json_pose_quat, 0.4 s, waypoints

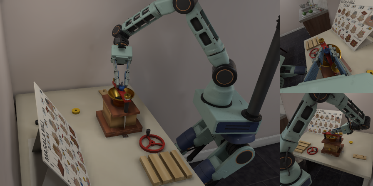R 489 -6 210, 4 87 -49, 100 -4 1, 23. Camera 648 1058 783, -19 -85 -50, -98 16 11
{"arm": {"position": [0.489, -0.006, 0.210], "rotation": [0.347, -0.621, -0.599, -0.367], "gripper": 0.023}}

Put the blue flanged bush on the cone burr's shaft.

{"arm": {"position": [0.487, -0.004, 0.207], "rotation": [0.342, -0.627, -0.597, -0.365], "gripper": 0.013}}
